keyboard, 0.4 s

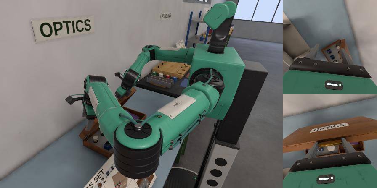R -113 568 937, -38 90 20, 46 0 89, 80. L -221 497 621, -29 95 11, -41 -22 88, 74. Base. Camera 829, 3 48 88, 100 -6 0

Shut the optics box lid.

R> d50 f43 s26 i3 j5 x12
